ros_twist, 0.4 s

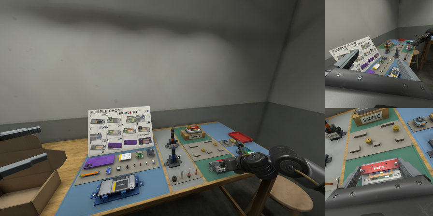R 455 -531 40, 77 -11 -63, -14 -99 0, 103. L 533 204 310, 46 -88 -7, -84 -41 -36, 110. Base. Camera 136 -36 510, 88 -36 -31, -38 -92 0

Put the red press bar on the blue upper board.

right_twist: {linear: {x: 0.000, y: 0.000, z: 0.002}, angular: {x: 0.00, y: 0.00, z: 0.00}}
right_gripper: {position: 0.110}
left_twist: {linear: {x: 0.000, y: 0.000, z: 0.000}, angular: {x: 0.00, y: 0.00, z: 0.00}}
left_gripper: {position: 0.110}
cmd_vel: {linear: {x: 0.000, y: 0.000}, angular: {z: 0.000}}
